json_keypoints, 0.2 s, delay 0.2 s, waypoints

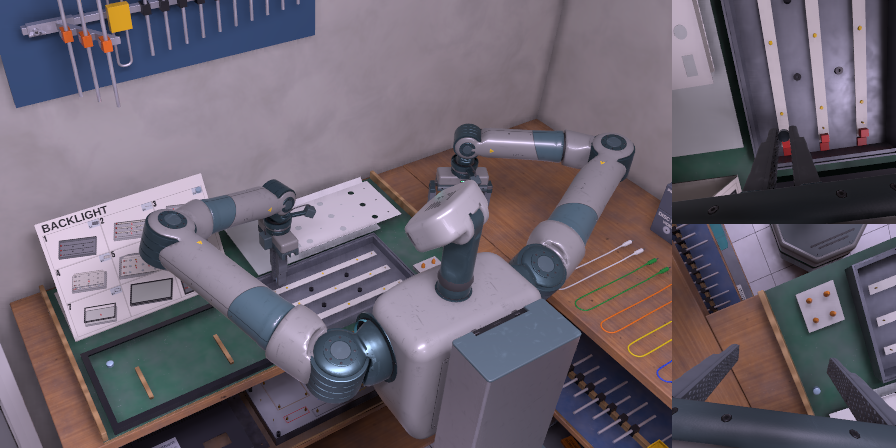R 489 -395 127, 0 0 -100, 49 87 0, 128. L 582 98 73, 0 1 -100, -100 -1 0, 16. Base. Camera -651 701 1393, 65 -41 -64, -51 -86 2
{"right": {"points": [489.5, -395.5, 247.0, 452.9, -459.9, 127.0, 525.6, -331.0, 126.9]}, "left": {"points": [581.9, 96.4, 192.5, 564.0, 97.5, 72.5, 599.9, 97.7, 72.5]}, "base": [0.0, 0.0, 0.000]}

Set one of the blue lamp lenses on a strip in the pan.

{"right": {"points": [488.5, -394.5, 247.5, 453.1, -459.1, 127.2, 525.2, -329.8, 127.7]}, "left": {"points": [582.0, 75.3, 163.4, 572.5, 75.7, 43.3, 592.5, 75.7, 43.4]}, "base": [-0.2, -0.1, 0.000]}
